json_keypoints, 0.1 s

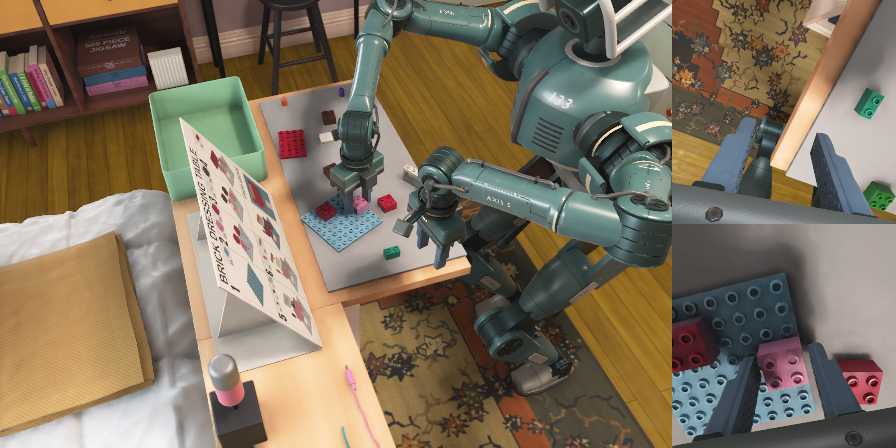R 494 -33 32, -1 0 -100, -92 -40 1, 40. L 431 208 119, 0 0 -100, 19 -98 0, 46. Base. Camera 789 861 1028, -17 -64 -75, -96 29 -3
{"right": {"points": [495.3, -32.7, 152.3, 521.6, -20.6, 32.1, 466.6, -44.7, 32.6]}, "left": {"points": [431.4, 208.2, 238.5, 437.1, 175.5, 118.5, 424.7, 240.4, 118.5]}, "base": [0.0, 0.0, 0.000]}

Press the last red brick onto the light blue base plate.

{"right": {"points": [495.5, -33.2, 156.8, 524.3, -20.0, 36.5, 464.3, -46.2, 37.1]}, "left": {"points": [431.6, 208.0, 238.4, 437.2, 175.3, 118.4, 424.9, 240.3, 118.4]}, "base": [-0.1, 0.0, 0.000]}
